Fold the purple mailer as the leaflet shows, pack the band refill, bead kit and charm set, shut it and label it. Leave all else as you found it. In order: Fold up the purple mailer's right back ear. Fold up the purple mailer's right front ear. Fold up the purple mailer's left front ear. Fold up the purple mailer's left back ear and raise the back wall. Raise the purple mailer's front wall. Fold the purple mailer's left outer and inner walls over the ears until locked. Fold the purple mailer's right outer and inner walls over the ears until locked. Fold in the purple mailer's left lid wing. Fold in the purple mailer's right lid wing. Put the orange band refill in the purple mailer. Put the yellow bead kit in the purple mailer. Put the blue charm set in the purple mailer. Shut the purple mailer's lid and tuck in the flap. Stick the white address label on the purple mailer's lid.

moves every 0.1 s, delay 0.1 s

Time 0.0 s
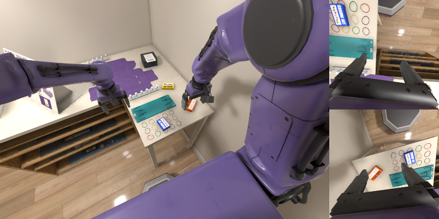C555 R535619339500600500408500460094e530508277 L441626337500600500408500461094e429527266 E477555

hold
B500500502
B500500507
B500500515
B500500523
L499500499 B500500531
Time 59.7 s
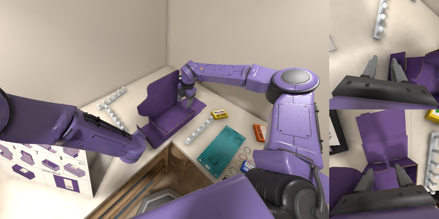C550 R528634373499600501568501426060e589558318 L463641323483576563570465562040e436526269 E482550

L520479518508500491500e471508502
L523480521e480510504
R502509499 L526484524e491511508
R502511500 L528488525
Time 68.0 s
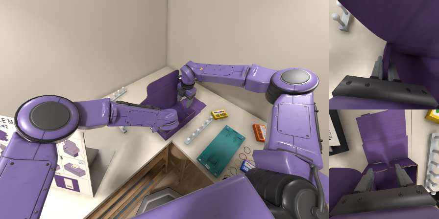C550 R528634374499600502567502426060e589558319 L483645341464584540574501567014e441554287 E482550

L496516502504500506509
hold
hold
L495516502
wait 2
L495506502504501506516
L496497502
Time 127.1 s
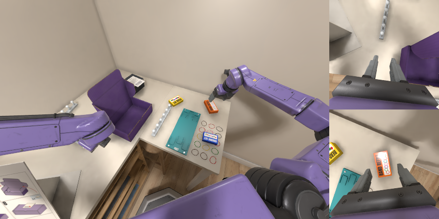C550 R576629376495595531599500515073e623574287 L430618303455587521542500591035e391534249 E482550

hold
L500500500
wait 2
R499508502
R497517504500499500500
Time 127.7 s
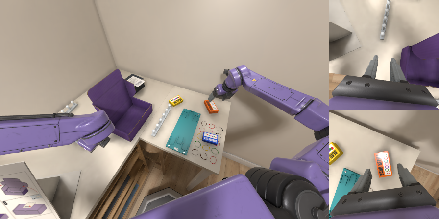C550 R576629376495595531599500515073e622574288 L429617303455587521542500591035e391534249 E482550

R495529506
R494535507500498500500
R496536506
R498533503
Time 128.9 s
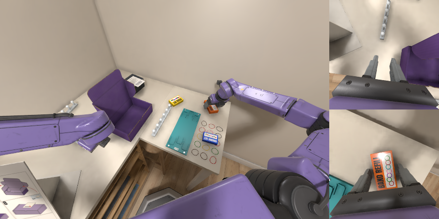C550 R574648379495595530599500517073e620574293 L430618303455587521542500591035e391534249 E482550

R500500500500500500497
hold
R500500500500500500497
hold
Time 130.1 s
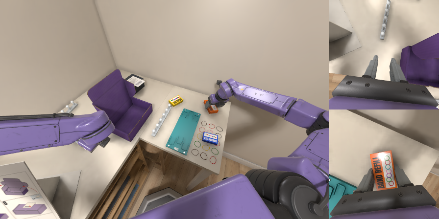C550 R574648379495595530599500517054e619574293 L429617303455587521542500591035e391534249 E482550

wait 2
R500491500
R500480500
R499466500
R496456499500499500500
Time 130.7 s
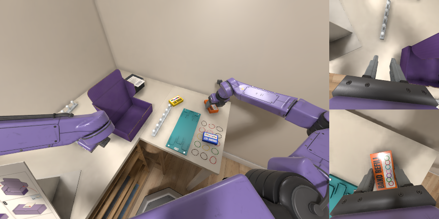C550 R574644379495595530599500517054e620574292 L429618302455587521542500591035e391534249 E482550

R484451497500496500500
R470451495500493499500
R452456492500489499500
R440462490500486499500
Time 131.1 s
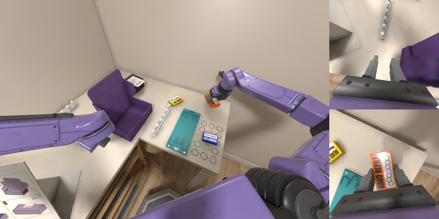C550 R568629378493595530598500521054e619571293 L429617303455587521542500591035e391534249 E482550

R431468488500484500500
R428474487500482500500
R426481487500482501500
R425488486500481501500e469485531
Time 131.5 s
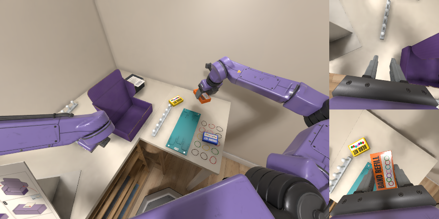C550 R549619374489595529593499536054e615566299 L430618303455587521542500591035e391534249 E482550

R424493486500482501500
R423498486499481500500
R423500486500481500500
R423500486500481500500
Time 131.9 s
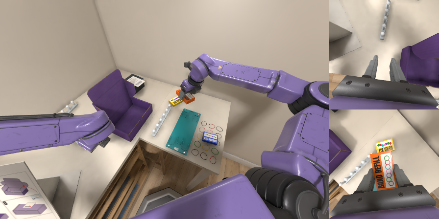C550 R524616369483595526583500555054e603561309 L430618303455587521542500591035e391534249 E482550

R423502486500482501500
R423503486500482501500
R424509486500482501500
R424512487500481501500
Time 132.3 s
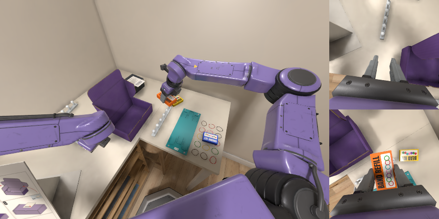C550 R499616365479595521570499572054e587557319 L430618303455587521542500591035e391534249 E482550

R426518487500482501500
R428521487500482501500
R438521488500485501500
R450518491500488501500
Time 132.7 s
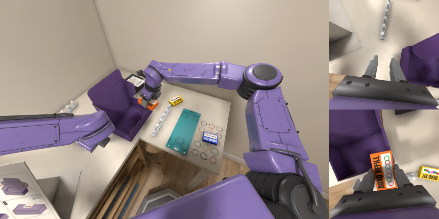C550 R474621360475595516553500585054e567559325 L430618302455587521542500591035e391534249 E482550

R470511495501493501500
R485505498501496501500
hold
R500500501
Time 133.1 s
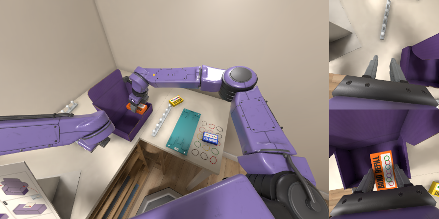C550 R461626357473595513544500590054e556562326 L430618303455587521542500591035e391534249 E482550

hold
hold
hold
R494503503
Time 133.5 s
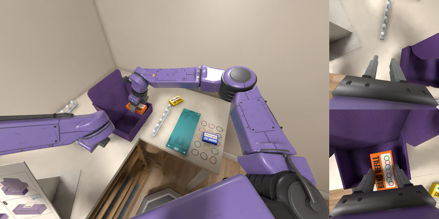C550 R461626357472595514543500590054e556562326 L430618303455587521542500591035e391534249 E482550

R487507506
R481517509
R480527509
R486536507
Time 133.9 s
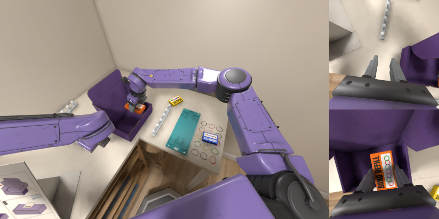C550 R458628359472595513543500590054e552563326 L429617303455587521542500591035e391534249 E482550

R492540504
R497537502
R499531500
R500522500
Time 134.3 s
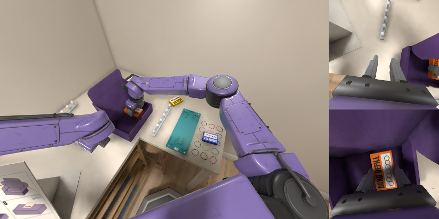C550 R454640361472595513543500590054e547570326 L430618302455587521542500591035e391534249 E482550

R500516500
hold
R500504500
hold
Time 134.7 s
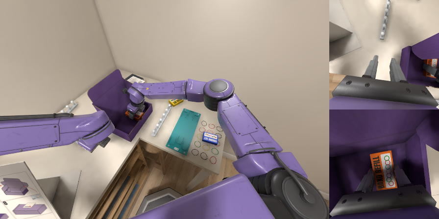C550 R454647361472595513543500590054e546574326 L430618303455587521542500591035e391534249 E482550

hold
R500500499500500500510
hold
R500500500
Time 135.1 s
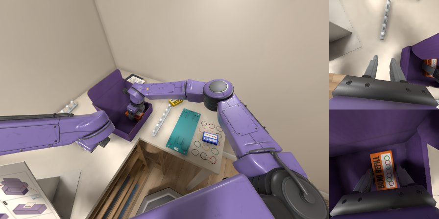C550 R454647361472595513543500590064e546574326 L430618303455587521542500591035e391534249 E482550

hold
R500495500
R501488499
R504475498
R508463496
R517454492500499500500
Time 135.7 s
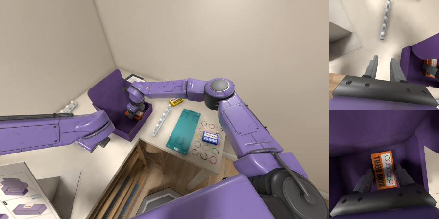C550 R455643360472595514543500590064e548570326 L430618302455587521542500591035e391534249 E482550

R529453487500497500500
R544462484500489500500
R558476484499479500500
R567488492499469499500
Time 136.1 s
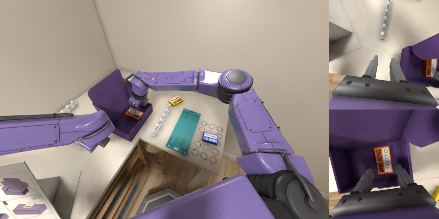C550 R462629357471595513540499592064e557563326 L430618303455587521542500591035e391534249 E482550

R571496507499463499500
R569499522499460499500
R566501533499459500500
R563504540499461500500
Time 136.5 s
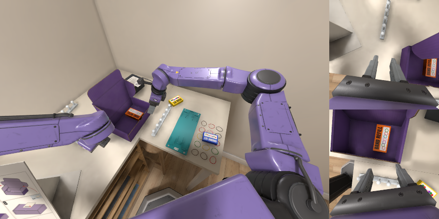C550 R484626358469595502503499600064e577563324 L429618303455587521542500591035e391534249 E482550

R559508546500464500500
R554513551500468500500
R548517555500471499500
R540518553500476499500
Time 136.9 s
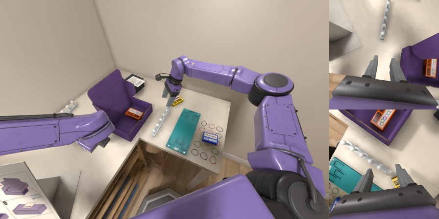C550 R504628372471595488462500592064e581565323 L429617303455587521542500591035e391534249 E482550

R532517546501481499500
R522512533501487500500
R513507518
R505503507
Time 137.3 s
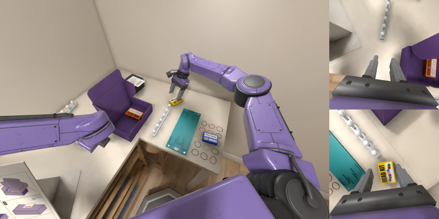C550 R516634389475595481440500580064e569570326 L430618302455587521542500591035e391534249 E482550

hold
hold
hold
R501509500500501500509
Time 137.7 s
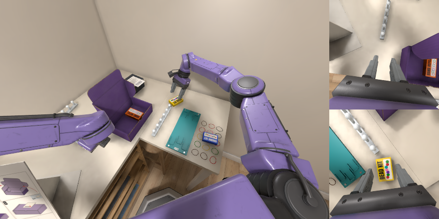C550 R517634390475595481439500579064e568570326 L430618303455587521542500591035e391534249 E482550

R503519499500502500500
R504529499
R503532499500502500500
R502529500
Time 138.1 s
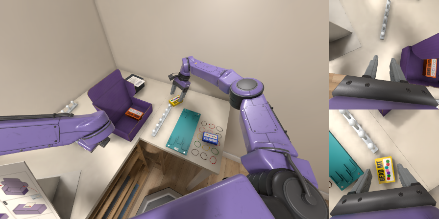C550 R518642390475595481440500580073e569574327 L429618303455587521542500591035e391534249 E482550

R501523500
R501514500
hold
R500502500
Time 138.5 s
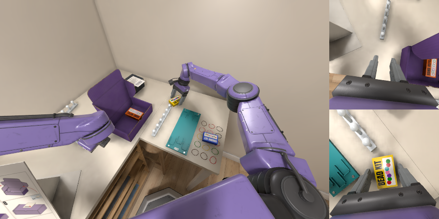C550 R518648390475595482441500581073e568576327 L430618303455587521542500591035e391534249 E482550

hold
hold
R500500500500500500497
hold
R500500499500500500497
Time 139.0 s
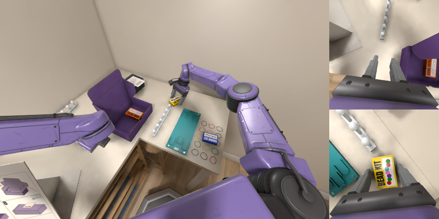C550 R518648390475595482441500581070e568577327 L430618303455587521542500591035e391534249 E482550

hold
R500500500500500500497
hold
R500500500500500500497
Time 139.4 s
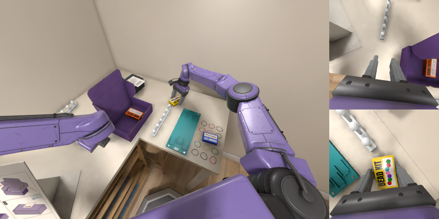C550 R518648390475595482441500581064e568577327 L430618303455587521542500591035e391534249 E482550

hold
R500499499500500500497
R500499500
R500499500500500500497
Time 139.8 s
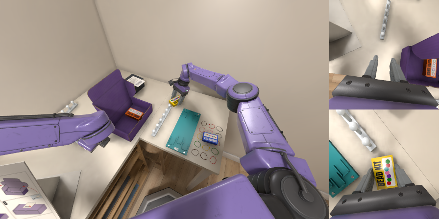C550 R518648390475595482441500581058e568577327 L430618303455587521542500591035e391534249 E482550

hold
R500500500500500500497
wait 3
R500491500
R500480500
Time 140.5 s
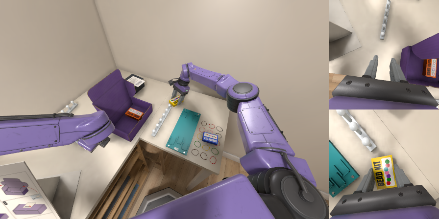C550 R518648390475595482441500581054e568577327 L430618303455587521542500591035e391534249 E482550

R500465500
R498456497500501500500
R491451485500504500500
R483452472500508500500
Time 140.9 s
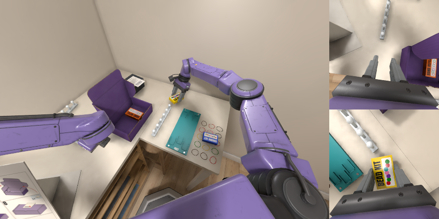C550 R518637390475595482441500581054e571570326 L430618303455587521542500591035e391534249 E482550

R473457456500512500500
R468463447500515500500
R462469441500518500500e528486488
R458473440499520500500e521492490
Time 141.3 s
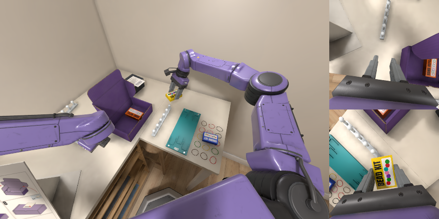C550 R511624378473595485451500587054e580563323 L429618303455587521542500591035e391534249 E482550

R453480442499523500500e510492494
R448486444499526501500e499493499
R444492447500528501500e488493503
R441497449500530501500
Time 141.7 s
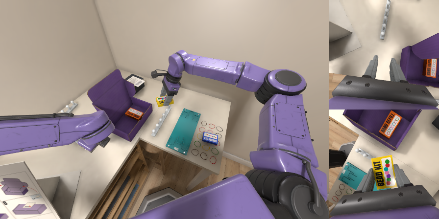C550 R496617359471595492474500597054e585560320 L429617303455587521542500591035e391534249 E482550

R439502454499531500500
R437507460499532500500
R434515473499532501500
R433523486500530501500
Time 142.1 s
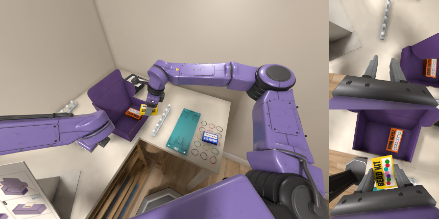C550 R474617342470595504513500599054e570557324 L429617303455587521542500591035e391534249 E482550

R440525497500526501500
R452523502500520501500
R471514503500512501500
R487507503
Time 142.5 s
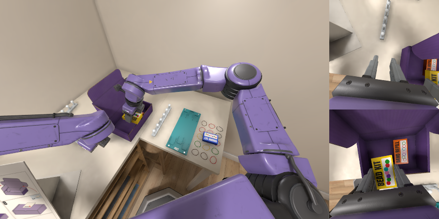C550 R457624339472595512538500592054e555559325 L430617302455587521542500591035e391534249 E482550

R497502502
hold
hold
hold
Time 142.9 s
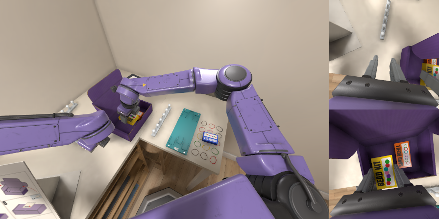C550 R453626340472595513543500590054e551560325 L429617303455587521542500591035e391534249 E482550

R493502504
R487507507
R482517509
R481528509
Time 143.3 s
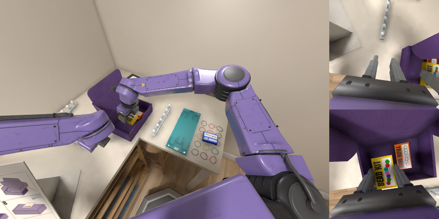C550 R451626341472595513543500590054e549561325 L429617303455587521542500591035e391534249 E482550

R486537506
R492540504
R497536501
R499530501
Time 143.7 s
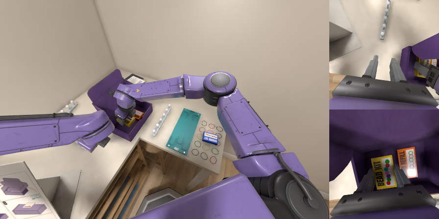C550 R446637343472595513543500590054e543567325 L430617302455587521542500591035e391534249 E482550

R500522500
R500515500
R500509500
hold
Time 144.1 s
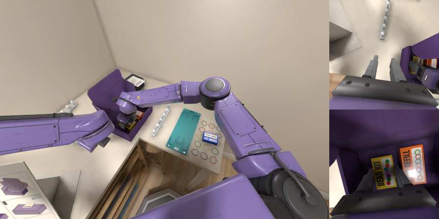C550 R446646343472595513543500590054e542572326 L430617303455587521542500591035e391534249 E482550

hold
hold
R500500500500500500510
hold
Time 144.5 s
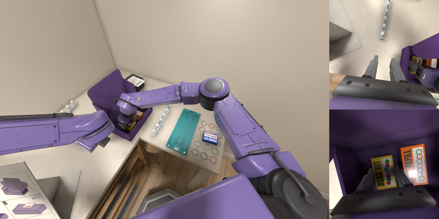C550 R446647343472595513543500590054e541572326 L430617303455587521542500591035e391534249 E482550

hold
hold
R500498500
R501492500
R502482499
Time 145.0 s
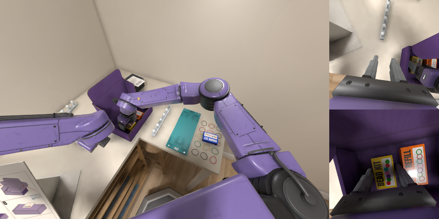C550 R446647343472595513543500590064e541572326 L430617303455587521542500591035e391534249 E482550

R505468497
R510457495
R519449491
R530450487
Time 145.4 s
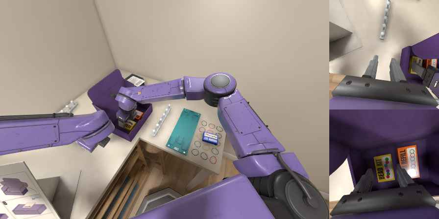C550 R448636342472595513543500590064e544567326 L430617303455587521542500591035e391534249 E482550

R546463486500499499500
R559479486500498499500
R570495487500497499500
R574503487499497500500
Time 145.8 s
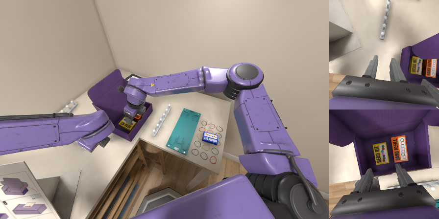C550 R463624338472595514542499591064e558559325 L430617303455587521542500591035e391534249 E482550

R576507488499497500500
R577508488499497499500
R577509487499497499500
R576509487500496499500
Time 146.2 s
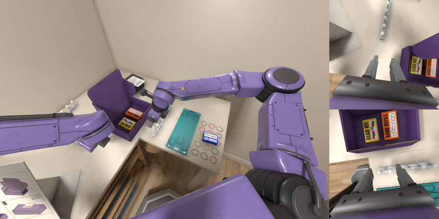C550 R488626335471595512539500592064e583559321 L429617303455587521542500591035e391534249 E482550

R576509487
R576508488500497499500
R577508488499497499500
R576509488499496499500
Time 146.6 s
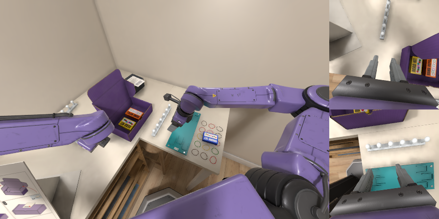C550 R513629331470595512535499594064e607564307 L429617303455587521542500591035e391534249 E482550

R576509487499496499500
R576509487499496499500e539545417
R576509487499497499500e528541414
R574509488499497499500e518533416
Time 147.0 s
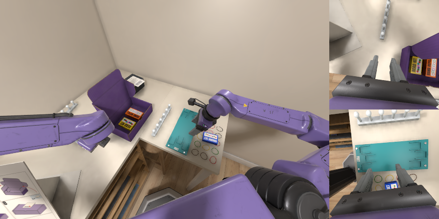C550 R538631327470595510531500595064e625578282 L429617303455587521542500591035e391534249 E482550

R566508489500497499500
R553507491
R534504494
R517503497
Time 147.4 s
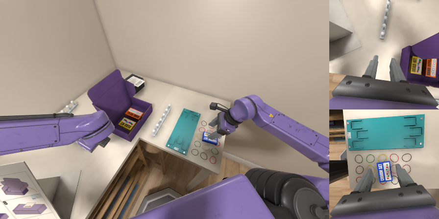C550 R559634324469595509528500596064e629588254 L429618303455587521542500591035e391534249 E482550

hold
hold
hold
hold
R499509498500501500504
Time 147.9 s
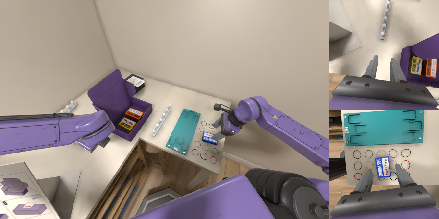C550 R561634324470595509528500596064e629588253 L430618303455587521542500591035e391534249 E482550

R497518496500502500500
R497528495500503500500
R498532495
R499530497
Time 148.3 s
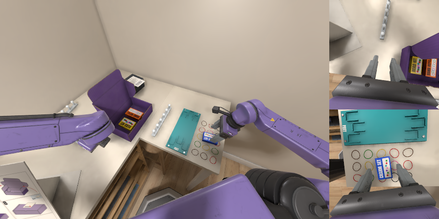C550 R560639323470595509530500595068e629588252 L430618303455587521542500591035e391534249 E482550

R500524498
R500514500
hold
hold
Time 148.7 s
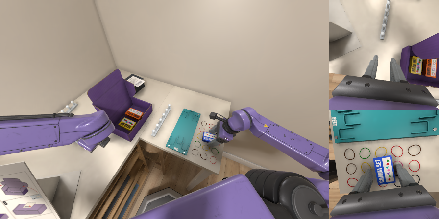C550 R560648322470595510531500595068e629589252 L429618303455587521542500591035e391534249 E482550

hold
R500500500500500500497
hold
R500500500500500500497
